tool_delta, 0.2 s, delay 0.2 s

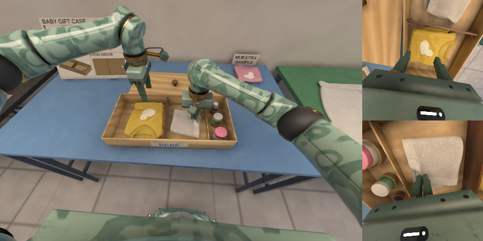R 56 436 340, -3 100 0, -100 -3 7, 5. L -136 338 388, 1 100 0, -7 0 -100, 60. Base. Head 4 54. Camera 486, 0 81 59, 100 0 0

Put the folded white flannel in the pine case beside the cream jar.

R511493501500500500495 L500500500 E499500
